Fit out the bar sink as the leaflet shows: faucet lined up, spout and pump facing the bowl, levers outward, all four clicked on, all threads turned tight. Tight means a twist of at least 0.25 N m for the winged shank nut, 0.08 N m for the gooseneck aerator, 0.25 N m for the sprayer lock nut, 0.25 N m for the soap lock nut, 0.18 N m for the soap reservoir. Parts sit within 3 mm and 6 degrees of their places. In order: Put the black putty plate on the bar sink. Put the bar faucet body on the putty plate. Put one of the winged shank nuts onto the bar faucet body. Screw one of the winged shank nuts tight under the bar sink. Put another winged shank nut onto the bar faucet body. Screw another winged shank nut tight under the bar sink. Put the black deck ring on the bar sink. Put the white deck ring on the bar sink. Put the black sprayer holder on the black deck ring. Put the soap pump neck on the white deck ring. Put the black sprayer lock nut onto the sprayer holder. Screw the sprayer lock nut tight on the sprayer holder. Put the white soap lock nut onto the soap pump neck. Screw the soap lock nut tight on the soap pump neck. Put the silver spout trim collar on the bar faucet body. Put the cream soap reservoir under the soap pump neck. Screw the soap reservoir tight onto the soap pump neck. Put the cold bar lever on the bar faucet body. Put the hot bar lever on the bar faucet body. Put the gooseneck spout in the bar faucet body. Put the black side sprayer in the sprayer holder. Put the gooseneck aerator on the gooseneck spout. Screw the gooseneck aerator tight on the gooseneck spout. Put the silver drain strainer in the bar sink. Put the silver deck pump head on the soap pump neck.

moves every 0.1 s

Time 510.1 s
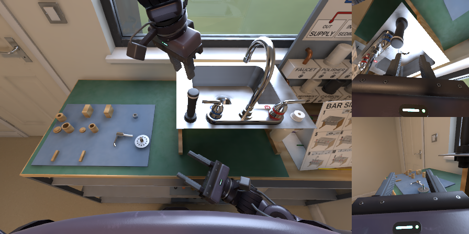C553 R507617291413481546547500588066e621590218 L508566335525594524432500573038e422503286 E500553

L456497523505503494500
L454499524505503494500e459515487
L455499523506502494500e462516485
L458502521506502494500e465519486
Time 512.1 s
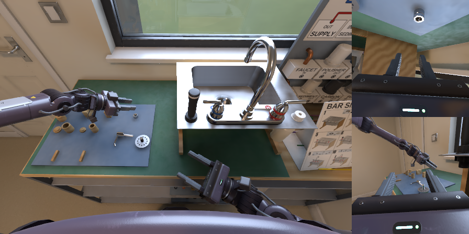C553 R508617291413481546547500588066e622590218 L451637367571557542449500586038e382554274 E500553

L491533504503502496500
L495523502502501497500
L498514500
hold
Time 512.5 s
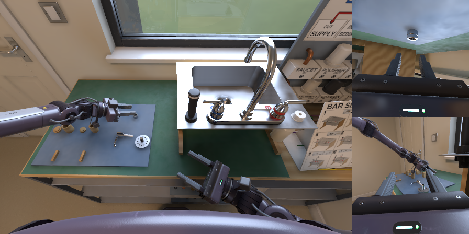C553 R507617291413481546547500588066e621590217 L449647368574553542450500587038e385561278 E500553

L501501499
hold
hold
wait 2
L501498499
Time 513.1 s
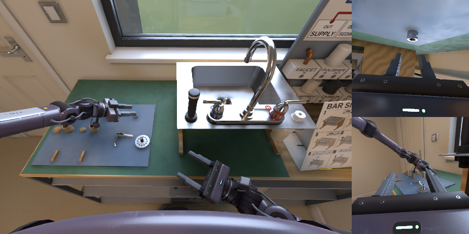C553 R507617291413481546547500588066e621590217 L449647368574553542450500587038e385561278 E500553

L502498499
hold
hold
hold
L501502500
